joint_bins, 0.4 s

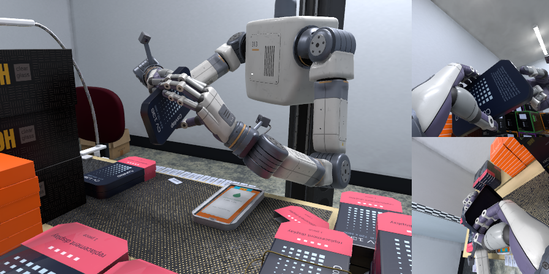R joints 55 9 -53 89 93 -42 65, 503 204 946, -53 85 0, 82 52 -26, 2, tips 16 38 124, 24 55 125, 7 53 125, -10 43 56, -22 42 51. L joints 7 13 19 103 127 -45 -64, 561 267 915, 66 -75 2, -27 -25 -93, 95, tips 16 12 123, 21 -98 125, 4 -98 125, -13 -99 121, -28 -92 108. Torso joints 523. Base. Camera 827 926 1026, -44 -86 -26, -89 46 -1

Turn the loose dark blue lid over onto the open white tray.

128 128 128 128 128 128 128 59 128 122 128 128 134 128 128 136 127 128 125 133 128 125 132 128 128 128 128 128 128 128 211 128 128 128 128 128 128 128 128 128 128 128 128 128 128 128 128 128 128 128
